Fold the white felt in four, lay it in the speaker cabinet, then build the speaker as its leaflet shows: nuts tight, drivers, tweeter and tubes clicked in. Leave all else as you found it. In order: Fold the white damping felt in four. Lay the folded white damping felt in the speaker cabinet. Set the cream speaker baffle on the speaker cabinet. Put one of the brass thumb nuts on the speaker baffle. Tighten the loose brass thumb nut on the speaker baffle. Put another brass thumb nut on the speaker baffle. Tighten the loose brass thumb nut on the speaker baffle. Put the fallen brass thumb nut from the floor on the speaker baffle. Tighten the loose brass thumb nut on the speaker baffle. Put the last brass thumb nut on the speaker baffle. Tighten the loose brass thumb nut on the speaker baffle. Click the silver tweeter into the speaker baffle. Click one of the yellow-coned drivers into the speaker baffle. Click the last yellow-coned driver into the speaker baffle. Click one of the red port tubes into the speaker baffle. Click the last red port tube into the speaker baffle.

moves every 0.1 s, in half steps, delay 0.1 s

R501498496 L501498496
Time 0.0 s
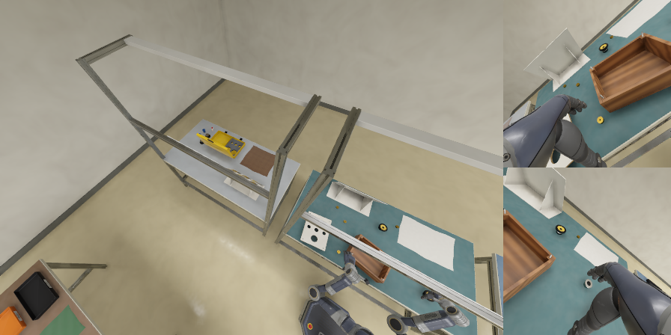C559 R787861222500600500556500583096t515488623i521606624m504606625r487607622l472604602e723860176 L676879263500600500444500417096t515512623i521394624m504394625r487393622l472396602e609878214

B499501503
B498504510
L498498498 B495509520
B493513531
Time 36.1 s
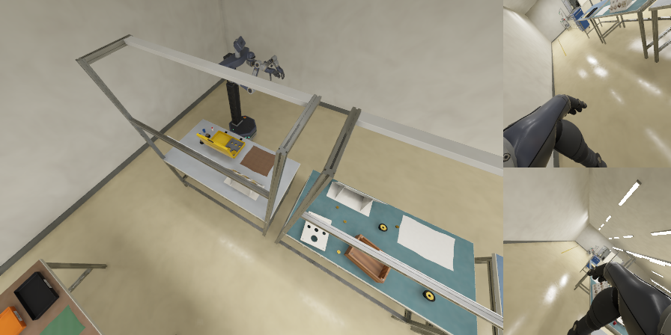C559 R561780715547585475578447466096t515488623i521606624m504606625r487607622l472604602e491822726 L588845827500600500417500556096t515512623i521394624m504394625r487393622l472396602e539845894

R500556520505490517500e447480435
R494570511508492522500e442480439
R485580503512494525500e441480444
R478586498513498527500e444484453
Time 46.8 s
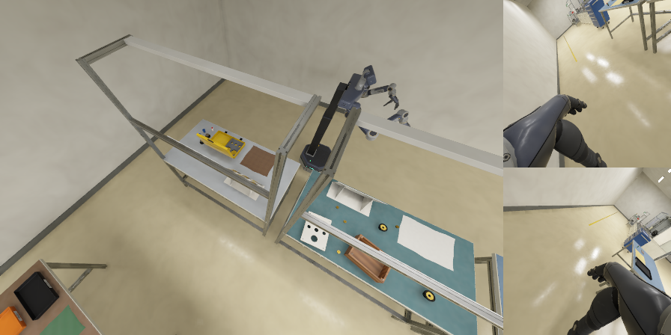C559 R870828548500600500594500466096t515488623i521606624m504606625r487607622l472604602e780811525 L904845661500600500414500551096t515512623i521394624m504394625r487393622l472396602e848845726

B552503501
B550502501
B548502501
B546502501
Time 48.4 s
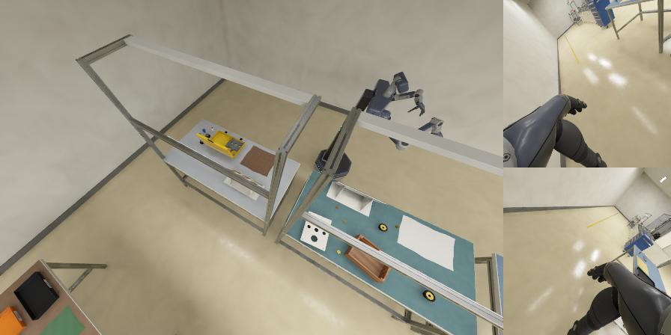C559 R927828520500600500594500467096t515488623i521606624m504606625r487607622l472604602e839811495 L959845633499600500413500550096t515512623i521394624m504394625r487393622l472396602e905845697

hold
B502500499
B504500497
B509500493
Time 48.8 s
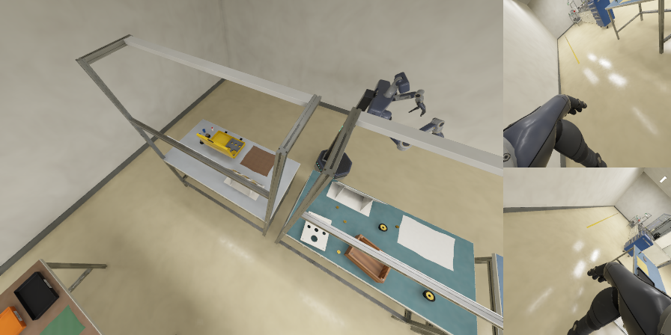C559 R928827519500600500594500467096t515488623i521606624m504606625r487607622l472604602e841811494 L961845632500600500413500550096t515512623i521394624m504394625r487393622l472396602e907845696

B515499489
B520498485
B525498482
B529497478
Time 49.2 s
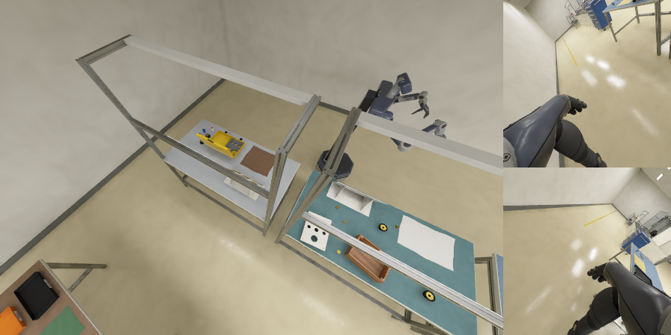C559 R930828511500600500593500463096t515488623i521606624m504606625r487607622l472604602e842812490 L967845623500600500415500553096t515512623i521394624m504394625r487393622l472396602e915845689

B533497475
B537496472
B541496469
B544496466
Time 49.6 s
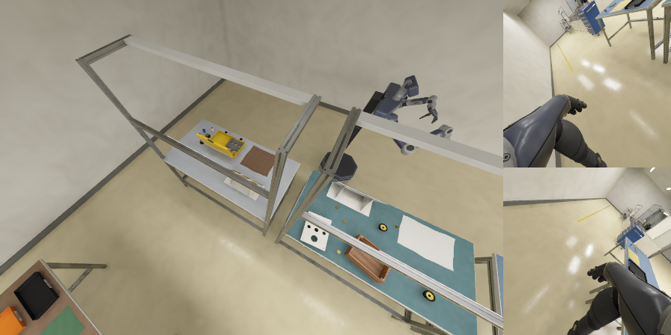C559 R933827493500600500590500456096t515488623i521606624m504606625r487607622l472604602e844812480 L979845602500600500420500560096t515512623i521394624m504394625r487393622l472396602e931845673

B547495464
B550494462
B552494460
B554495458
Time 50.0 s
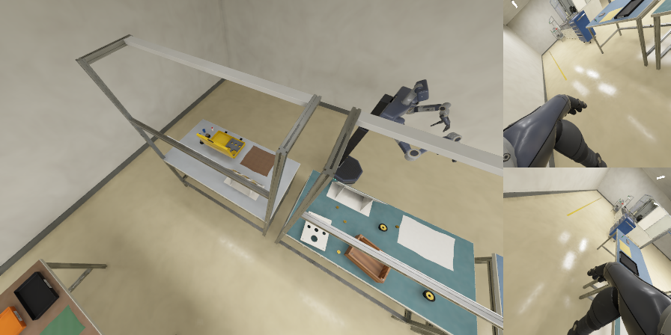C559 R936828468500600500584500446096t515488623i521606624m504606625r487607622l472604602e845812465 L994845571499600500427500568096t515512623i521394624m504394625r487393622l472396602e953845648

B556494457
B558494456
B558494456
B558494456
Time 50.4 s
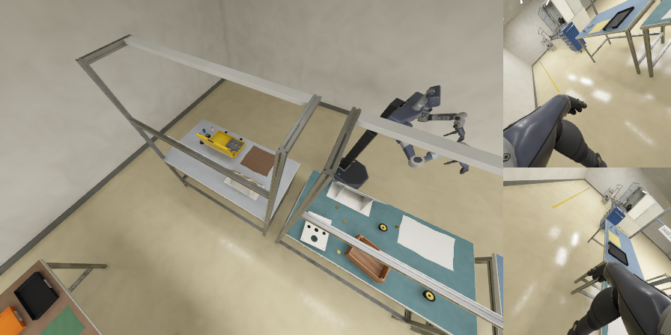C559 R935827438500600500576500435096t515488623i521606624m504606625r487607622l472604602e845812448 L999845533500600500437500577096t515512623i521394624m504394625r487393622l472396602e975845615

B558493456
B558493456
B556494457
B555494458
